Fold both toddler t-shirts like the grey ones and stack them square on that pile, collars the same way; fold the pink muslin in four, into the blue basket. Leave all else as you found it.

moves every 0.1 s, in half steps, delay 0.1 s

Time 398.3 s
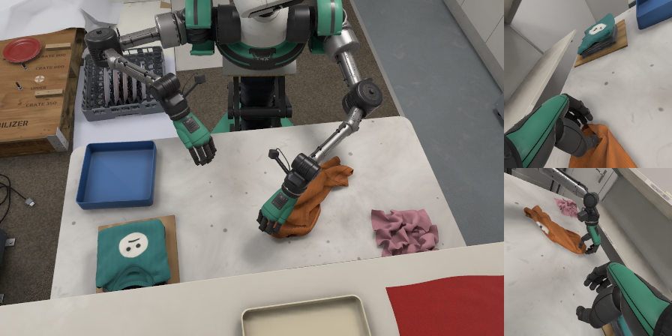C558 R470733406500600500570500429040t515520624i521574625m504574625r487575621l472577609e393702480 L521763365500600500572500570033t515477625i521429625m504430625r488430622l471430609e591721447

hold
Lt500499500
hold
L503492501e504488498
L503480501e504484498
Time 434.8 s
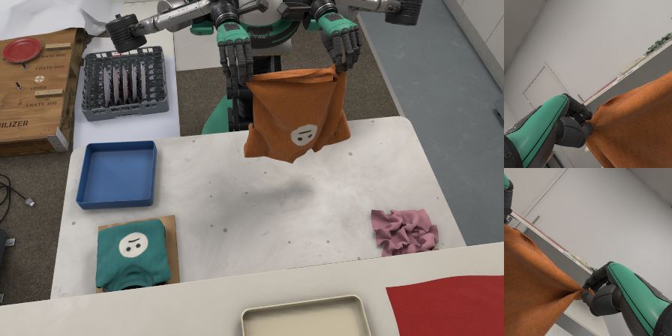C558 R502669419517572432517430430000t518548621i520561626m504555624r487552621l472554609e413688482 L560667429524571434477571567000t516452621i522441627m503447625r488451622l473450610e620679504

Li499524490 B457497509
B469497507
Lt503478488 B482499503
Lr500501500
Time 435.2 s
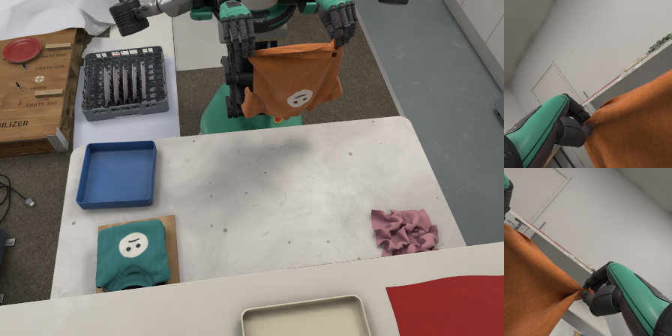C558 R503668438519571432519430431000t518548621i520561626m504554624r487552621l472554609e412688498 L561667450526570434475571566000t516452621i518439627m503447625r488451622l473450610e618679526

hold
hold
hold
hold
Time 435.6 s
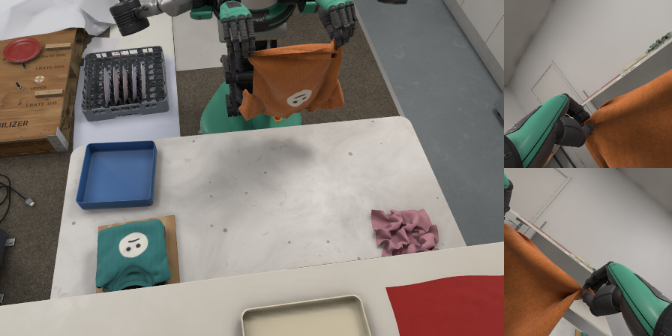C558 R503670438519572433519430431000t518548621i520561626m504554624r487552621l472554609e412689500 L561668449526571434475570567000t516452621i518439627m503447625r488452622l473450610e618679527

hold
hold
hold
hold
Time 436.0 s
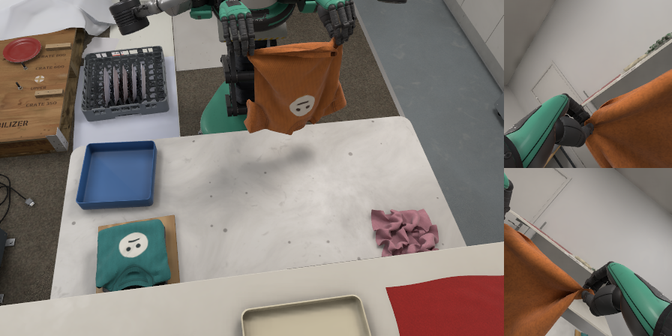C558 R503669439519572433519430431000t518548621i520561626m504554624r487552621l472554609e412688500 L561667450526571434475571566000t516452621i518439627m503447625r488452622l473450610e618679527

hold
hold
hold
hold
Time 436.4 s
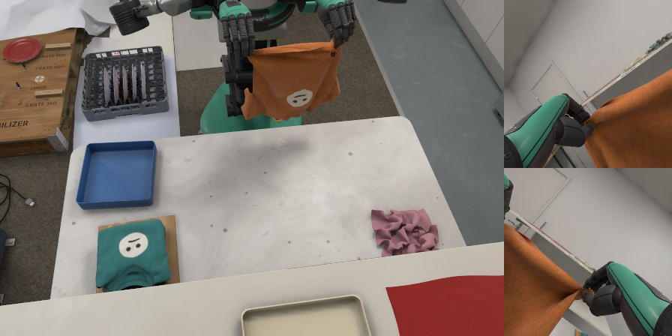C558 R503669439519572433519430431000t518548621i520561626m504554624r487552621l472554609e412688500 L561667450526571434475571566000t516452621i518439627m503447625r488452622l473450610e618679527

hold
hold
hold
hold
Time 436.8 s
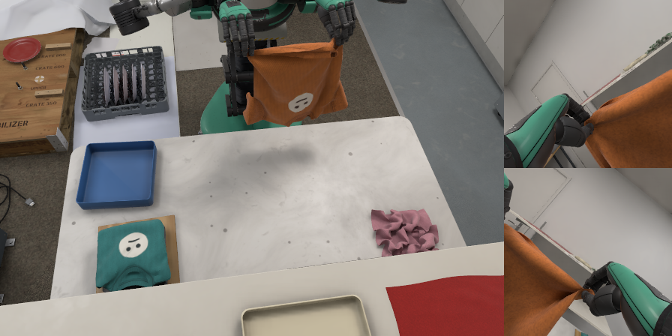C558 R503669439519572433519430431000t518548621i520562626m504554624r487552621l472554609e412688500 L561667450526571434475571566000t516452621i518439627m503447625r488452622l473450610e618679527

hold
R494500501 L496502500
R489502501 L489506501500502500500
R481506502500502500500 L480514500
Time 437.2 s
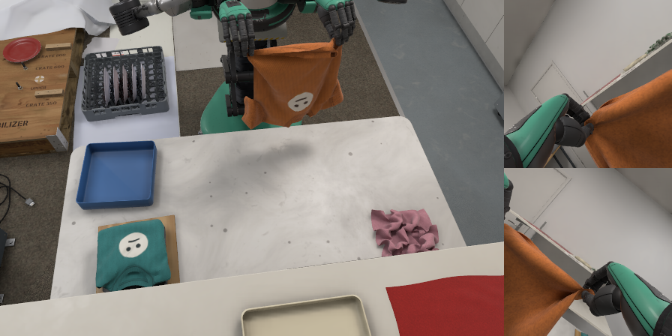C558 R502669439519572433519430431000t518548621i520562626m504554624r487552621l472554609e412689500 L560667450526571434475571566000t516452621i518439627m503447625r488452622l473450610e618679527

R474508501 L475520499500504500500
R471512500497502499500 L474526497500504500500
R473518499497502499500 L474530497500506500500
R479522497500502500500 L479532497501506502500
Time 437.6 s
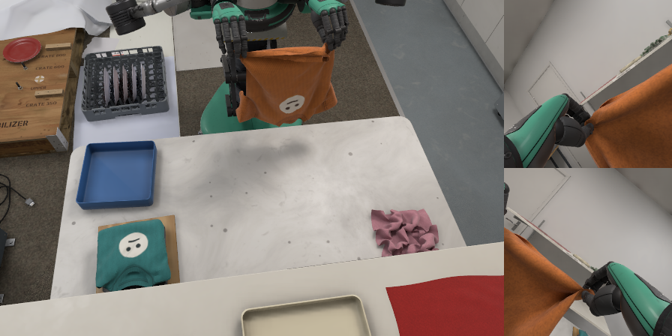C558 R497671439518571432518430431000t518548621i520561626m504554624r487552621l472554609e408691502 L555672449524571434477571567000t516452621i518439627m503447625r488452622l473450610e617680525

R484526494503504501500 L484536494501506502500
R486532489503504501500 L486540489503506501500
R489538485504502503500 L490544483505504502500e499512494
R491544480505502502500 L492546477505504502500e502510495
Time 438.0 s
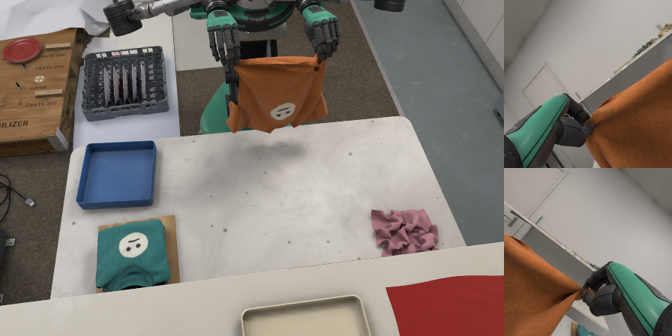C558 R493677437516572432516430430000t518548621i520561626m504555624r487552621l472554609e404694505 L551680448520572433479570569000t516452621i517439627m503447625r488452622l473450610e616683523

R492546477504504500500e492510506 L492544475503506501500
R493546477504504500500e495508504 L496544473503506501500
R496540478503502501500e500512500 L499540474505506502500
R498544472505500502500 L500542471505504502500
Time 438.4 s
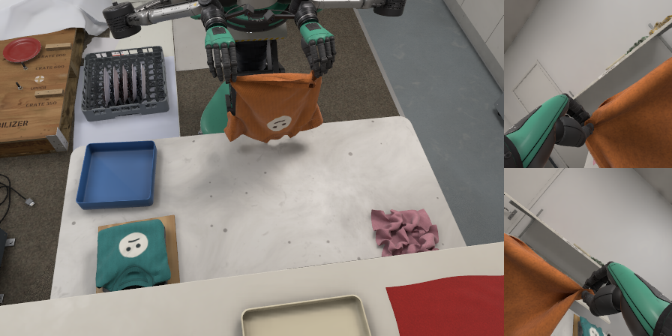C558 R492687432514574434515433428000t518548621i520561626m504555624r487552621l472554609e403697506 L550689442517574435481568571000t516452621i517438627m503447625r488452622l473450610e616685522

R498538468507500501500 L498540468505504502500
R499538465507502501500 L498540468507504501500
R499538465504502500500 L502536466505504502500
R500538462504500500500 L503536463505504502500
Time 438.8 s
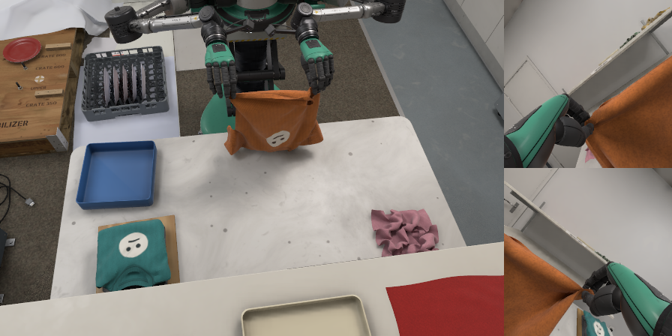C558 R491696426513577438516436424000t518548621i520561626m504555624r487552621l472554609e404700504 L549699435514577438483564575000t516452621i517438627m503447625r488452622l473450610e616690520

R501538460505502502500 L502538462505504502500
R501536460507502501500 L502538462504504500500
R501536460507500501500 L503536463504506500500
R504536461504500500500e513504490 L503534463507506501500
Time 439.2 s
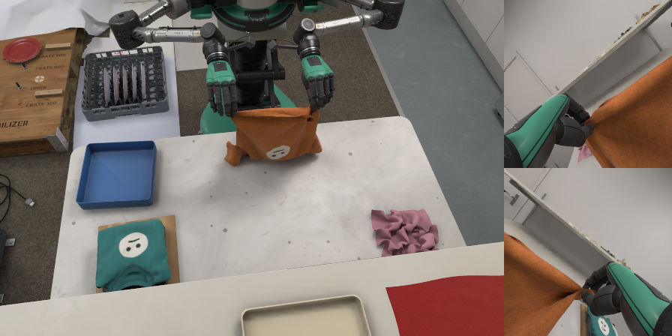C558 R491705417512580441515440421000t518548621i520561626m504555624r487552621l472554609e407703501 L550707427512580441485560578000t516452621i517438627m503447625r488452622l473450610e615694518

R504536461505502502500 L505534464507504501500
R504534461507502501500 L505534464507502501500
R504536461507500501500 L504534463507502501500
R504534461507500501500 L504534461507504501500
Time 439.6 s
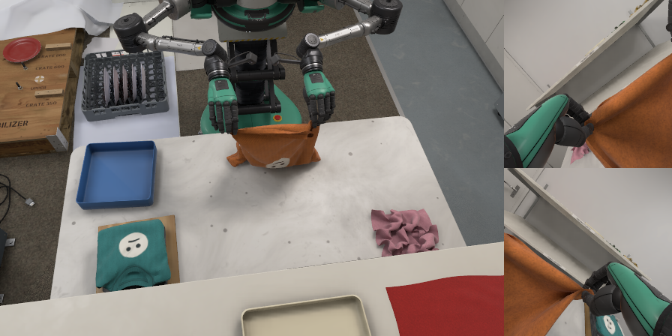C558 R492713409510583445516444418000t518548621i520561626m504555624r487552621l472554609e411704498 L551715419509583445487556582000t516452621i517438627m503447625r488452622l473450610e613697516

R504534461507502501500 L504532463505504502500e489506490
R504536461505502502500 L503534463505504502500e489506490
R504534461504500500500 L504530463505504502500m501508496e485508487
R503530463506500499500 L503530465507504501500
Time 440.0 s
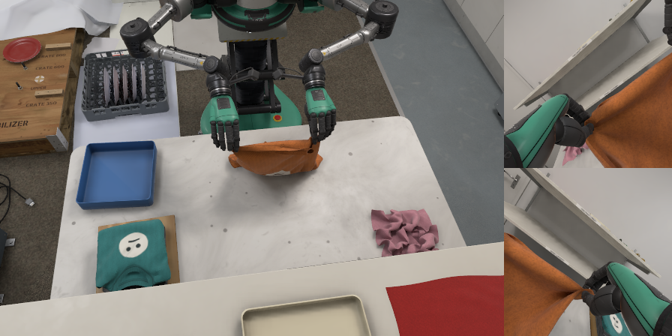C558 R493721400509586450516449415000t518548621i520561626m504555624r487552621l472554609e416706495 L551723411507586449489551585000t516452621i517438627m503447625r488452622l473450610e610699513

R502524468504502500500 L503524470
R503518479503502501500 L502516477503502501500
R502512486503500501500 L502510486503502501500
L502504495
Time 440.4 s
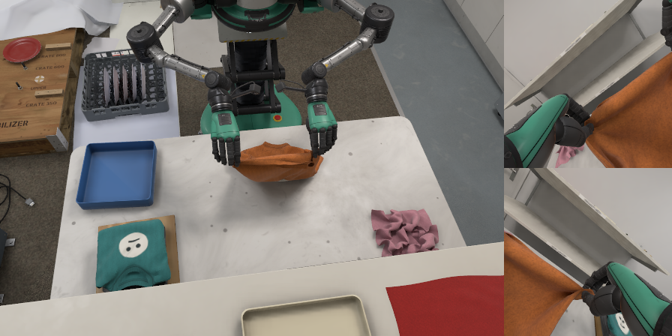C558 R494728393508588453515453413000t518548621i520561626m504555624r487552621l472554609e421708492 L552729404505588453490548587000t516452621i517438627m503447625r488452622l473450610e607701511

hold
R498498501
hold
hold
hold
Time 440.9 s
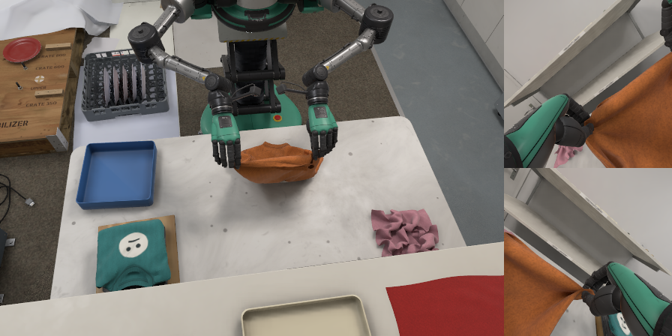C558 R494728392508588454516453413000t518548621i520561626m504555624r487552621l472554609e422708492 L552729403505588453491547588000t516452621i517438627m503447625r488452622l473450610e607701510

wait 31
R499498503 L499500503 B501500500
R501498506 L498500505 B502500500
R499500507 L499500507 B503500500
R498500510 L500498509 B505500500
R499500512 L499498512 B506500500
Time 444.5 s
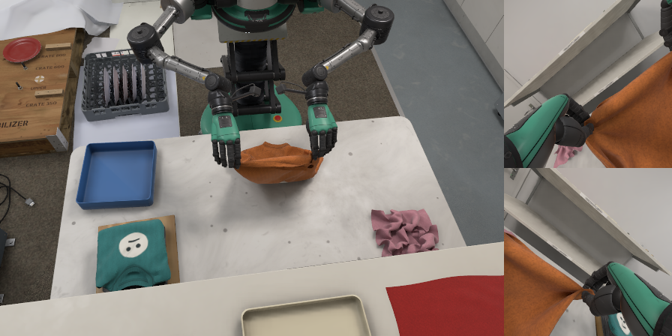C558 R494728393508588454516453413000t518548621i520561626m504555624r487552621l472554609e421708491 L552729403505588453491547588000t516452621i517438627m503447625r488452622l473450610e607701510

R500500513 L500500513 B507500500
R499500516 L499500516 B508500500
R498498519 L498498519 B509501500
R496500520e487494506 L498500519 B509501500
